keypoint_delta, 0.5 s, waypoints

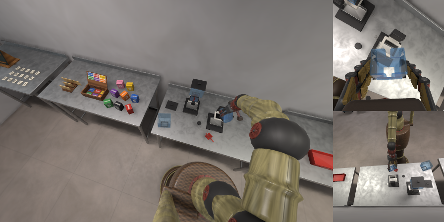R 463 828 454, 15 95 27, 95 -22 23, 73. Base. Camera 1929, 0 87 49, 100 0 0

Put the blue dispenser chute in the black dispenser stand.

R526500515514457603508481524 B500500500
